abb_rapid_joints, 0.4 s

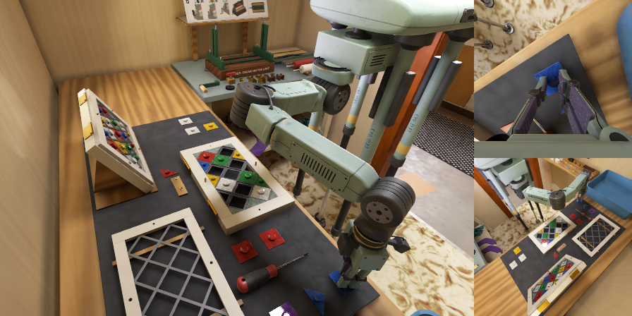R joints -8 101 -95 100 -79 83 -43, 502 436 43, 0 0 -100, 50 87 0, 20. Torso joints 618. Base. Camera 887 592 622, -38 -69 -61, -89 46 3
MoveAbsJ [-7.9,101.5,-95.0,99.8,-79.5,83.4,-43.4], vmax, fine, tool0;
g_MoveTo 19.6;
Set_torso [618.0];
Set_base [0.0,0.0,0.0];

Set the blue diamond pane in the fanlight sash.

MoveAbsJ [1.5,105.5,-90.4,108.5,-75.4,84.8,-35.9], vmax, fine, tool0;
g_MoveTo 0.0;
Set_base [-0.1,-0.1,0.0];
